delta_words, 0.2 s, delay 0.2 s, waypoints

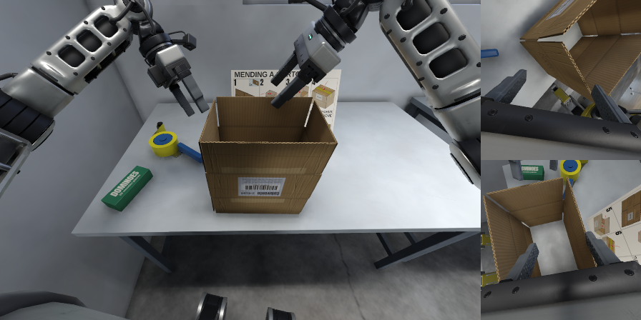R 83 164 378, -55 82 16, 10 -12 99, 80. L -110 212 381, 46 84 -28, 49 -51 -71, 110. Base. Head 10 46. Camera 490, 0 72 70, 100 0 0

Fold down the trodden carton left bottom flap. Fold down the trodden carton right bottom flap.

R right 67 down 3 near 30 tipaway 0 L right 27 up 14 away 4 ccw 16 tipleft 16 B500500500 E503499
